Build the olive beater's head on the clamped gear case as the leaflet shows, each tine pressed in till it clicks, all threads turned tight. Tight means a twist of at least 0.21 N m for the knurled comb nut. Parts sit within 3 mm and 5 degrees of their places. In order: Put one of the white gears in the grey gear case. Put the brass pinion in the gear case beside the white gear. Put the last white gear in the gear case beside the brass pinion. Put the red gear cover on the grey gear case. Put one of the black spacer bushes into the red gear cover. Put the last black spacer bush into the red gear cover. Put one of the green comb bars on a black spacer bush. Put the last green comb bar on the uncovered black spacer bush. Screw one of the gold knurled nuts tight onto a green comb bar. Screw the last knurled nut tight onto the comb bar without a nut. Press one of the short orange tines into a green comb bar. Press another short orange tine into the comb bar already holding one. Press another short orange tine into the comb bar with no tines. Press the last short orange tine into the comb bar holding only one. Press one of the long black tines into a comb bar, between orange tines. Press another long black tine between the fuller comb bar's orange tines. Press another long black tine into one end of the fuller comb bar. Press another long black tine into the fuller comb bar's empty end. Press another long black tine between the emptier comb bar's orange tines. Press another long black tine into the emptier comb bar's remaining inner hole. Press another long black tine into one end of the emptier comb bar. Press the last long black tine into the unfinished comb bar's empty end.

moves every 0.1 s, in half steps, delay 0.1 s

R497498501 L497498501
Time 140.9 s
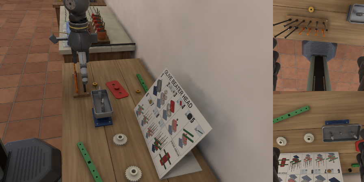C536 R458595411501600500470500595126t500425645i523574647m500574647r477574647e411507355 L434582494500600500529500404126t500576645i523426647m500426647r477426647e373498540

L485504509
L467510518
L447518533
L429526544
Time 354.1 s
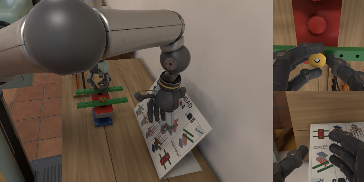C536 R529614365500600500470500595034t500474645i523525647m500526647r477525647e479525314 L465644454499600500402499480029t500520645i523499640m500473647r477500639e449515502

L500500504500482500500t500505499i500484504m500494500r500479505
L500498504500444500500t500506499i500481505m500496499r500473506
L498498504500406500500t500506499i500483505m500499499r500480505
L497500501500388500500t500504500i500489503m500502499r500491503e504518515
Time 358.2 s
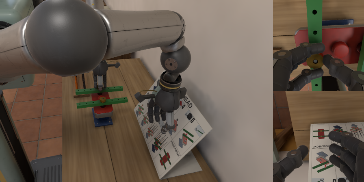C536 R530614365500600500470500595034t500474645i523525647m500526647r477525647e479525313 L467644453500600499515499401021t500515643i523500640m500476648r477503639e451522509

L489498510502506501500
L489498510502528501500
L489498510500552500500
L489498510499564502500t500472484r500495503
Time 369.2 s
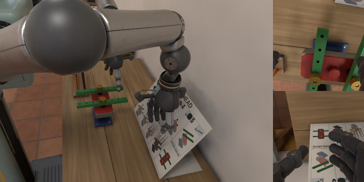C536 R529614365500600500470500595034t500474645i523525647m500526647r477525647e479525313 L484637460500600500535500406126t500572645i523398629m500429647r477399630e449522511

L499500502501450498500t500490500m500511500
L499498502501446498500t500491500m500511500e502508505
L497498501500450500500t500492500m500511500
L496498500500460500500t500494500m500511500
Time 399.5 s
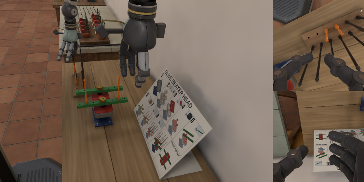C536 R506566358500600500470500595034t500474645i523525647m500526647r477525647e455477306 L423630501498600492521509597017t500518645i523397629m500484647r477398629e379518550

L496574505e510548492
L498556499
L496538498
L498520499
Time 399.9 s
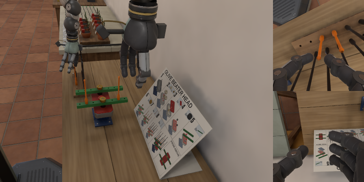C536 R506566358500600500470500595034t500474645i523525647m500526647r477525647e455477306 L423647504498600492522509597017t500518645i523397629m500484647r477398629e381528549

hold
hold
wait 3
L499498497
hold
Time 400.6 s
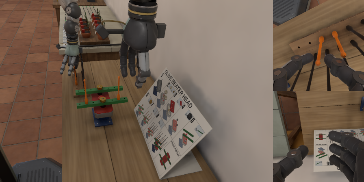C536 R506566358500600500470500595034t500474645i523525647m500526647r477525647e455477306 L423649504498600492521508597017t500518645i523397629m500484647r477398629e382529549

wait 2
Lt500497500m500504500
L499498502t500496500m500505500
Lt500496500m500505500
Lt500496500m500505500
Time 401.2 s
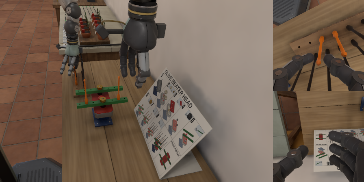C536 R506566358500600500470500595034t500474645i523525647m500526647r477525647e455477306 L423649504498600492521508597013t500517645i523397629m500486647r477398629e382529549

L498498499t500496500m500505500
L498496499t500496500m500505500
L498484499t500496500m500505500
L499466497t500499500m500502499
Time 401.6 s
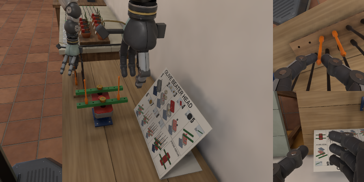C536 R506566358500600500470500595034t500474645i523525647m500526647r477525647e455477306 L423649504498600492521508597004t500513645i523397629m500491647r477398629e382529549

L500444487500502500500t500497498i500501501m500507496r500502502
L499428473500504500500t500494497i500505504m500511494r500506505
L502424453500504500500t500493497i500506505m500511495
L510424436500504500500i500506505r500506505
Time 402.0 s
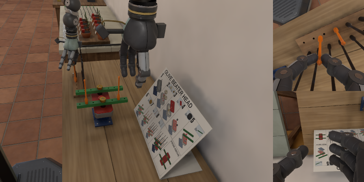C536 R506566358500600500470500595034t500474645i523525647m500526647r477525647e455477306 L423638501498600492523508597002t500512645i523398630m500493646r477399631e380525550

L527428431500506500500i500506505r500506505e564470481
L546432433500508500500i500506505r500507505
L561438440501508503500i500507505r500507505
L571444447499506502500r500507504
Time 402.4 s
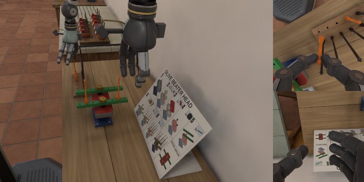C536 R506566358500600500470500595034t500474645i523525647m500526647r477525647e455477306 L430621486498600492528508596001t500512644i523407637m500493646r477408637e395517545

L578448450500506500500r500507504
L581454454500508500500i500503502r500507504
L584460455500508500500i500504502r500507504
L589464455500506500500e571476440
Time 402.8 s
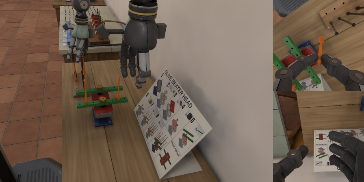C536 R506566358500600500470500595034t500474645i523525647m500526647r477525647e455477306 L445611476497600492532508594001t500512644i523411640m500493646r477415642e408513537

L589470455498506499500e567464436
L590476458499506497500i500504502r500502501e562462432
L591482460501506498500e559474428
L586490462t500493497i500505502
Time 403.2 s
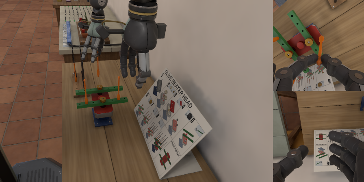C536 R506566358500600500470500595034t500474645i523525647m500526647r477525647e455477306 L466605466497600492537509593001t500512644i523415642m500493646r477419644e422506524

L574502468
L557516478i500503501r500501500
L534524487i500503501
L513526495
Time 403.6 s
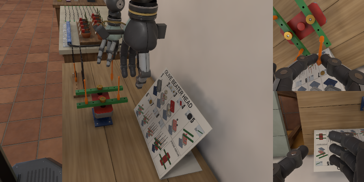C536 R506566357500600500470500595034t500474645i523525647m500526647r477525647e455477306 L482605459496600492538508592001t500512644i523420644m500493646r477420645e432506510

L502516501r500501500
L497506501
hold
hold
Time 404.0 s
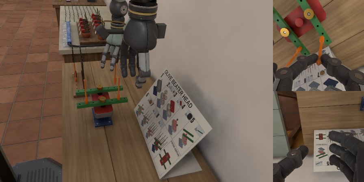C536 R506566358500600500470500595034t500474645i523525647m500526647r477525647e455477306 L485609458497600492538508592001t500512644i523422645m500493646r477422645e434509507

L497498501
hold
L497498503
L496498505
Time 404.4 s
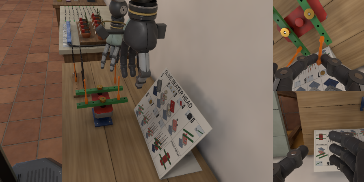C536 R506566357500600500470500595034t500474645i523525647m500526647r477525647e455477306 L485609458497600492538508592001t500512644i523422645m500493646r477422645e434509507

hold
hold
hold
L493506501
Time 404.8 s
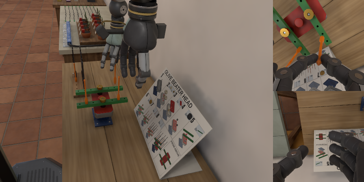C536 R506566357500600500470500595034t500474645i523525647m500526647r477525647e455477306 L485609458497600492538508592001t500512644i523422645m500493646r477422645e434509508

L490514502
L491518505
L496516505
L497514501
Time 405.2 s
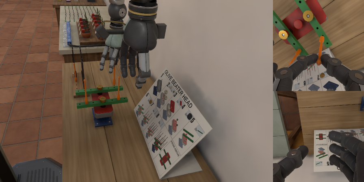C536 R506566357500600500470500595034t500474645i523525647m500526647r477525647e455477306 L484613459497600492538508592001t500512644i523422645m500493646r477422645e434511508

L496512498
L497512501
L497512503
hold
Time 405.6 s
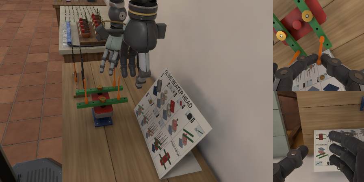C536 R506566357500600500470500595034t500474645i523525647m500526647r477525647e455477306 L484616458497600492538508592001t500512644i523422645m500493646r477422645e434513508

hold
L497498501
hold
Lt500495498m500508497
L497500501t500498499m500503499
Lt500501500m500499500
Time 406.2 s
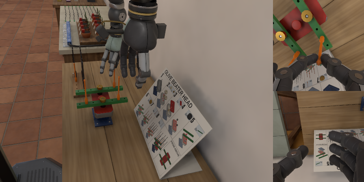C536 R506566357500600500470500595034t500474645i523525647m500526647r477525647e455477306 L484616458497600492538508592001t500512644i523422645m500493646r477422645e434513508

L497502503
L497506503t500501500
L497522503503502499500t500501500m500499500
L497540501506502496500t500504500i500498499m500497500r500498499
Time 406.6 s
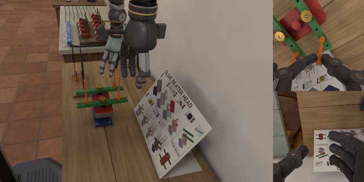C536 R506566357500600500470500595034t500474645i523525647m500526647r477525647e455477306 L484617459497600492538508592004t500513645i523422645m500491647r477422645e434514508

L496560498509500495500t500508500i500491495m500491500r500491495
L498568499509500495500t500506500i500486493m500492500r500484491e515538467
L497560501508500497500i500482489m500494500r500483490e512532468
L497546501t500501500i500485491m500498500
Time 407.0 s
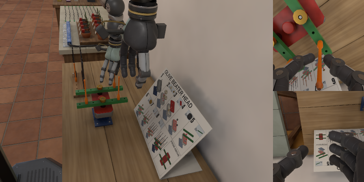C536 R506566357500600500470500595034t500474645i523525647m500526647r477525647e455477306 L484629459499600498539502592016t500518645i523416641m500485647r477415641e436520503

L497532501i500489492r500491493
L497520503i500493494r500493494
L497516503
L497518503r500496497
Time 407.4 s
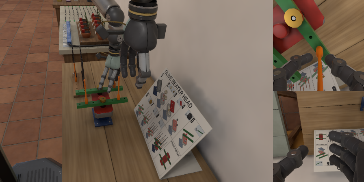C536 R506566357500600500470500595034t500474645i523525647m500526647r477525647e455477306 L484637458500600500539500592019t500520645i523400631m500483647r477401632e437525500

L495522502i500498499
L493526501
hold
hold
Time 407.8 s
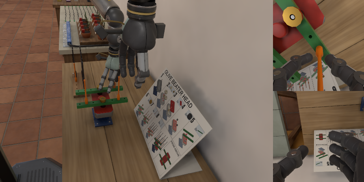C536 R505566357500600500470500595034t500474645i523525647m500526647r477525647e455477306 L484638458500600500539500592019t500520645i523397629m500483647r477397629e437526499

hold
hold
L491498505t500499500
L491472505t500498499i500501501m500505498r500501501
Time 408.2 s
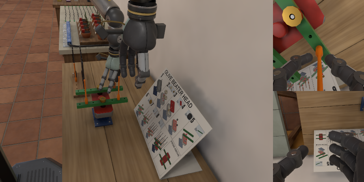C536 R506566357500600500470500595034t500474645i523525647m500526647r477525647e456477306 L485638458501600500539500592019t500520645i523397629m500483647r477397629e437526500

L497434503t500499500i500500499m500501500r500501500
L498402499t500498500i500501500m500504499r500501501e498434514
L494396499t500495499i500502502m500507498r500504503e498434514
L490406502t500500501i500499499m500498501r500499499e493448515
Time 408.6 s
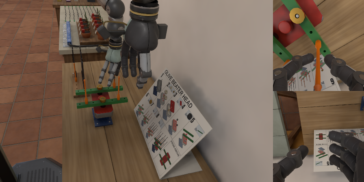C536 R506566358500600500470500595034t500474645i523525647m500526647r477525647e455477306 L485626459500600500539500592016t500518644i523399630m500485646r477399630e436518503

L485426509e490458517
L472450522500498500500t500502501
L450470541i500497497
L428482557497496501500i500496496m500499500
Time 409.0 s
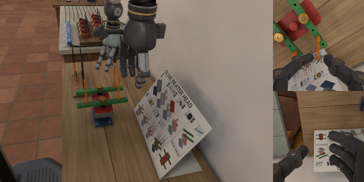C536 R506566357500600500470500595034t500474645i523525647m500526647r477525647e455477306 L481610460500600500538500592016t500518645i523401632m500484647r477398629e433507509

L413490565497494503500i500496496
L410498566497494501500i500496496
L410506566497494501500i500496496
L411512565497494503500i500496496e424504570
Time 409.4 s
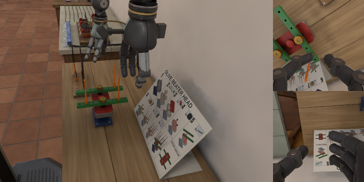C536 R506566358500600500470500595034t500474645i523525647m500526647r477525647e455477306 L464608474500600498535501594017t500518645i523401633m500483647r477398629e420506526

L413520565497494503500e419508566
L414524568497494501500e416514558
L417528570497492501500e411514554
L419532571497492503500i500496496
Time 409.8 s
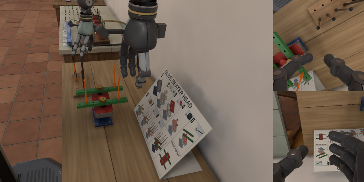C536 R506566357500600500470500595034t500474645i523525647m500526647r477525647e455477306 L446612488499600496531504595017t500518645i523401633m500483647r477398629e401508541

L424532570497494503500
L425534571497494501500
L433544564497494501500
L445558552497496501500i500496496
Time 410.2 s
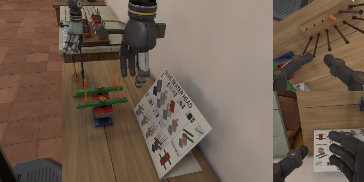C536 R506566358500600500470500595034t500474645i523525647m500526647r477525647e455477306 L429619504498600493525507596017t500518645i523402633m500483647r477398629e380512550

L460576539499496502500e464542506
L474588523500496500500e491542500
L485588513
L496574505i500496496
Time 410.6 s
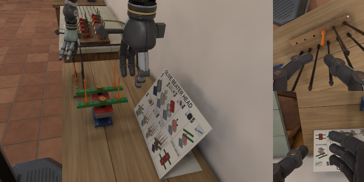C536 R506566358500600500470500595034t500474645i523525647m500526647r477525647e455477306 L420635513498600492522509597017t500518645i523402633m500483647r477398629e371520552

L498556499
L496538498
L496518498i500493494
L496504498
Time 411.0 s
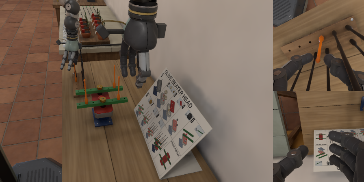C536 R506566358500600500470500595034t500474645i523525647m500526647r477525647e455477306 L420648514498600492522508597017t500518645i523402633m500483647r477398629e375526551

Li500496496
hold
hold
Li500497497
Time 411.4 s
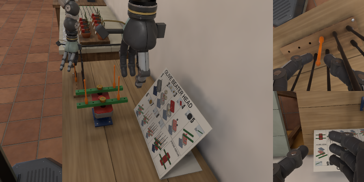C536 R506566358500600500470500595034t500474645i523525647m500526647r477525647e455477306 L420649514498600492522508597017t500518645i523399631m500483647r477398629e375527551

L501498498i500496496
Li500496496
L499498497i500496496
Li500496496
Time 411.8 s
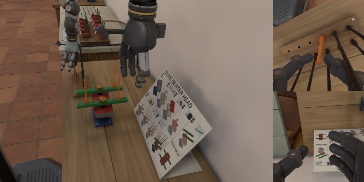C536 R506566358500600500470500595034t500474645i523525647m500526647r477525647e455477306 L420649513498600492522508597017t500518645i523401633m500483647r477398629e375527551

Li500496496
hold
L498500499t500496500m500504500
L500500500t500495500m500505500
Lt500495500i500496496m500505500
Lt500494500m500506500
Lt500495500m500506500
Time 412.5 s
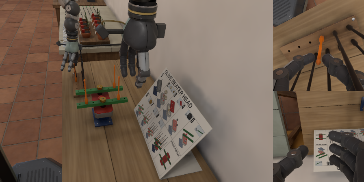C536 R506566358500600500470500595034t500474645i523525647m500526647r477525647e455477306 L420649513498600492522508597009t500514645i523402633m500487647r477398629e375527551

Lt500495500m500506500
L497490501t500499499m500502499
L498474499t500496498i500497497m500506497r500501502
L500450496t500493496i500499500m500511494r500504504
